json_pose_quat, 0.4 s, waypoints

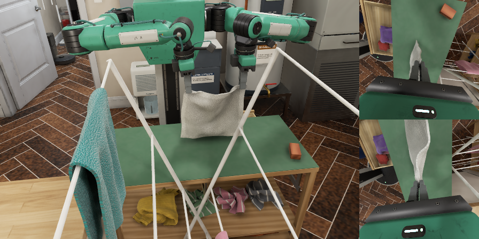R 579 27 1085, -1 8 -100, 100 -1 -1, 4. L 585 220 1088, -1 0 -100, 100 -3 -1, 5. Base. Camera 1498 -81 1531, -85 7 -53, 10 99 -4
{"right": {"position": [0.579, 0.027, 1.085], "rotation": [0.031, -0.709, -0.704, -0.026], "gripper": 0.004}, "left": {"position": [0.585, 0.220, 1.088], "rotation": [0.006, -0.717, -0.697, 0.004], "gripper": 0.005}, "base": [0.000, 0.000, 0.000]}

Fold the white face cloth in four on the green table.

{"right": {"position": [0.592, -0.034, 1.111], "rotation": [0.013, -0.713, -0.701, -0.012], "gripper": 0.006}, "left": {"position": [0.596, 0.167, 1.113], "rotation": [-0.001, -0.714, -0.700, 0.003], "gripper": 0.004}}
